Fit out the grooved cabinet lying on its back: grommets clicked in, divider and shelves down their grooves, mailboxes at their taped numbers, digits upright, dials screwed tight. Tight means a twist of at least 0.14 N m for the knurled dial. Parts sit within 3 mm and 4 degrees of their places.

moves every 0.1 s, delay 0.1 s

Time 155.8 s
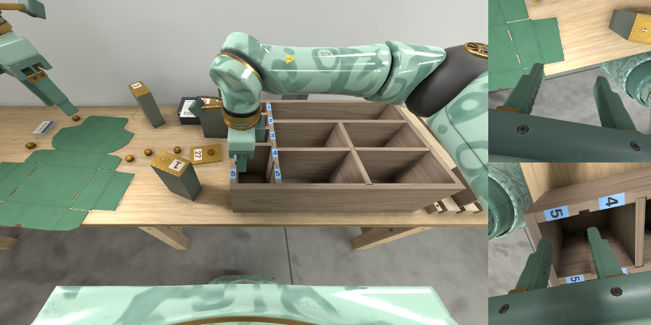C555 R499589313500600500498500600041e572535308 L405559324501600501589500454058e372524264 E500554

hold
hold
hold
hold
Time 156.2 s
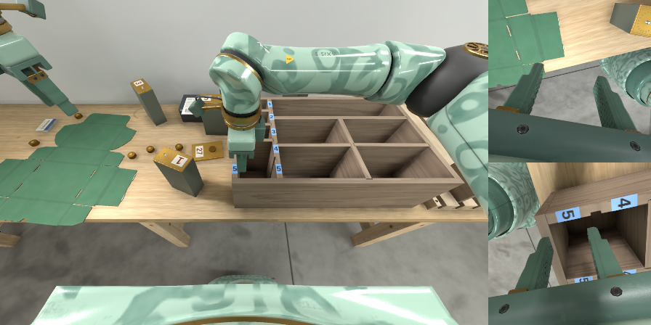C555 R499590313500600500498500600041e571535307 L405559324500600500589500454058e371524263 E500554

hold
hold
hold
hold
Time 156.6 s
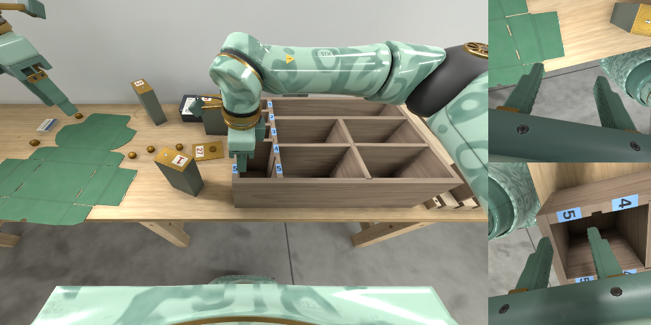C555 R499590313500600500498500600041e571535307 L405559324501600500589500454058e371524263 E500554

hold
R513500500500503500500
R527500501500507500500
R540499501500511500500
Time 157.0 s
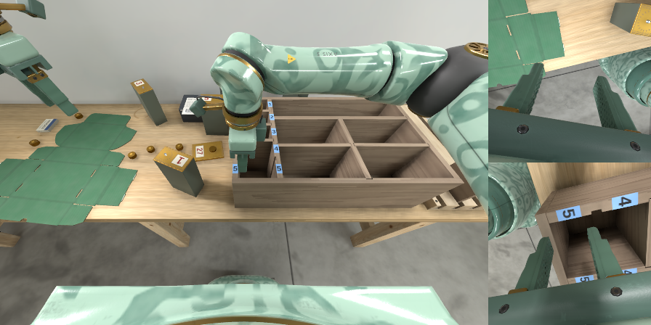C555 R501590313500600500500500600041e574535307 L405559324501600500589500454058e372524263 E500554

R548499501500513500500
R552499502500514500500
R554499502500514499500
R554499502500514499500
